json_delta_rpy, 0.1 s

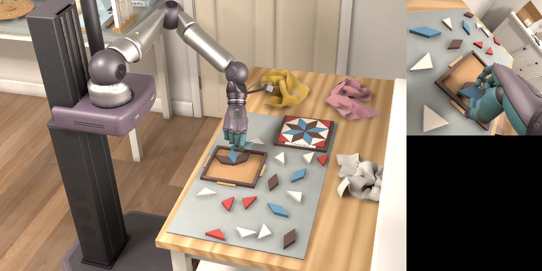R 468 61 47, 0 0 -100, 22 -97 0, 15, tips 17 26 106, 18 67 108, 6 44 66, -10 41 60, -21 40 54. Base. Camera 891 -1338 1123, -30 76 -57, 94 32 -7

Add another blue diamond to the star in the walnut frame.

{"arm": {"position": {"x": 7.5, "y": -10.1, "z": -3.8}, "rotation": {"roll": -0.4, "pitch": 0.2, "yaw": -2.8}, "grip": 0.12}}
